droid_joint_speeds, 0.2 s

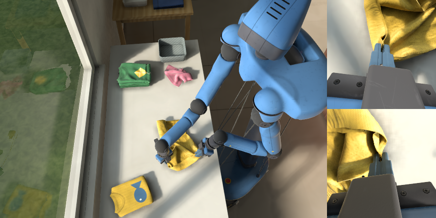R joints -35 40 51 1 -96 -82, 541 105 14, -8 -4 -100, 89 45 -9, 4. L joints -18 -26 143 -4 -88 7, 354 145 96, 49 -8 -87, -18 -98 -1, 5. Torso joints 637. Base. Camera 641 850 1676, -8 -56 -83, -98 22 -5

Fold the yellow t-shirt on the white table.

[0.00, -0.06, 0.11, 0.00, -0.05, 0.00, 0.94, 0.00, 0.00, 0.00, 0.00, 0.00, 0.00, 0.93, 0.000, 0.000, 0.000, 0.00]
